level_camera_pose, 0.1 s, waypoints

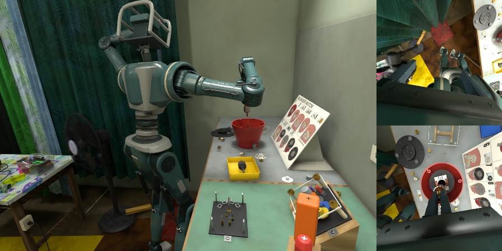R 308 269 1216, 4 98 21, 98 0 -21, 8. L -224 19 1496, 0 100 0, 69 0 -72, 110. Base. Camera 541, -2 30 95, 100 8 0
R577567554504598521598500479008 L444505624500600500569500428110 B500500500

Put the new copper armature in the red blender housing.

R578575555504598520598500478000
